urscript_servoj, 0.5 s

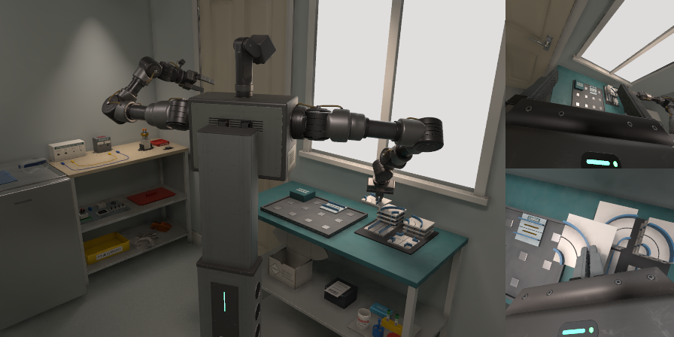R joints 80 78 -119 112 -20 -28 -75, 476 -490 970, 56 1 -83, 2 -100 0, 4. L joints 64 75 -16 120 -64 18 -54, 499 344 1432, 64 -68 -36, -55 -73 41, 110. Torso joints 893. Base. Camera -1348 -480 1690, 90 29 -32, 31 -95 0
servoj([1.3925, 1.3635, -2.0734, 1.9511, -0.3490, -0.4941, -1.3066]) # right
rq_move(245) # right
servoj([1.1144, 1.3076, -0.2815, 2.0936, -1.1224, 0.3099, -0.9361]) # left
rq_move(0) # left
set_torso([0.893])
set_base([0.000, 0.000, 0.0000])

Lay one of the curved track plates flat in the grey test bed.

servoj([1.3438, 1.0887, -2.0725, 2.0701, -0.4239, -0.8005, -1.0328]) # right
rq_move(255) # right
servoj([1.1146, 1.3070, -0.2821, 2.0908, -1.1228, 0.3109, -0.9383]) # left
